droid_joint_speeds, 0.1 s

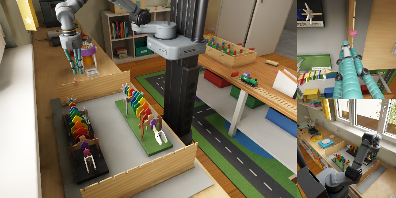R joints 36 -45 44 80 -17 66 -48, 616 -23 221, -1 1 -100, 62 -78 -1, 20. Torso joints 797. Base. Camera 797 1036 710, -42 -71 -56, -86 51 0

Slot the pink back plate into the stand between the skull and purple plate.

[0.01, 0.19, 0.25, -0.13, 0.03, -0.19, 0.64, 0.84, 0.000, 0.000, 0.000, 0.00]
